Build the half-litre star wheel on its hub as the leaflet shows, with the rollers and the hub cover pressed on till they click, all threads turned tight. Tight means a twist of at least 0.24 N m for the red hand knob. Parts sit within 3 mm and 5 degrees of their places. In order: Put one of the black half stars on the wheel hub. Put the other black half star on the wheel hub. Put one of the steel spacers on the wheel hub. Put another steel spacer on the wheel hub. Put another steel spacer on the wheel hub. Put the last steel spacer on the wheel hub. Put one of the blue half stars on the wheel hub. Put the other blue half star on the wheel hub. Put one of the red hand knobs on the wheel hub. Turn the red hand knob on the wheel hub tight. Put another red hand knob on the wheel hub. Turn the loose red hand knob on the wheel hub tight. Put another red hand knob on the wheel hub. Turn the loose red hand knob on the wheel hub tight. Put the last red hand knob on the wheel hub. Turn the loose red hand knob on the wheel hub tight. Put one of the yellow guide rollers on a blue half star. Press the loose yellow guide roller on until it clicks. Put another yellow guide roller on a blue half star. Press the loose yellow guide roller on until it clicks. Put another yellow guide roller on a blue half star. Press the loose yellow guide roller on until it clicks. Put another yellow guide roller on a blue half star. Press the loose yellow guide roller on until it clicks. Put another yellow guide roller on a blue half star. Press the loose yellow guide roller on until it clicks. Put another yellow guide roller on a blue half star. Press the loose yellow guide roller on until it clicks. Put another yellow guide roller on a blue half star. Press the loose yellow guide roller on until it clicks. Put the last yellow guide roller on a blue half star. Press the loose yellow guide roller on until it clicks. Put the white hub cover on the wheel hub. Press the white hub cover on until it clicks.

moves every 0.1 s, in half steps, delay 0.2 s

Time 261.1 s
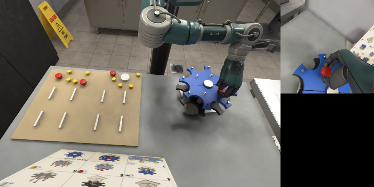C554 R593614340505600508470509405025t510526624i523565625m504567625r490543556l478541551e516558360

hold
Rt517545478
Rt517544479i496481492
R495496502502500501500t508523494i498491497m499488496
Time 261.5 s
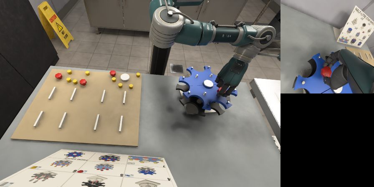C554 R593614340506600506441509420024t506527623i524563625m506568625r490543556l478541551e523558361

R495496502502498501500t499500500i501500500m499500500e498482495
R497496503501486503500t499499500i500501500m499501500e495468492
R497496503501466503500t499500499i500502500m500502500
R499498502501442503500t500500499i499502500m500502500e460474493
